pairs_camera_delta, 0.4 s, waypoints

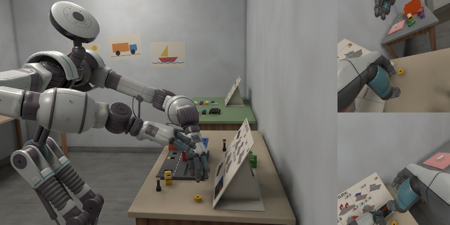R 55 117 1178, 68 46 58, 59 13 -80, 49, tips 21 23 153, 30 93 154, 6 93 154. L 112 253 1362, 4 99 16, -34 -13 93, 47, tips 21 -25 153, 30 -92 155, 6 -92 154. Base. Camera 601, -4 -98 -20

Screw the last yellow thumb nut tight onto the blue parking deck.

R: position x=+0 y=+0 z=+0 rotation rx=+0.0 ry=+0.0 rz=-0.1 grip=+1 thumb thumb_x=+0 thumb_y=+0 thumb_z=+0 index index_x=+0 index_y=+0 index_z=+0 middle middle_x=+0 middle_y=+0 middle_z=+0 | L: position x=-4 y=+30 z=-64 rotation rx=-0.5 ry=-6.8 rz=-2.2 grip=+1 thumb thumb_x=+0 thumb_y=+0 thumb_z=+1 index index_x=+0 index_y=-1 index_z=+0 middle middle_x=+0 middle_y=+0 middle_z=+0 | base forward=+0 left=+0 turn_left=+0.0
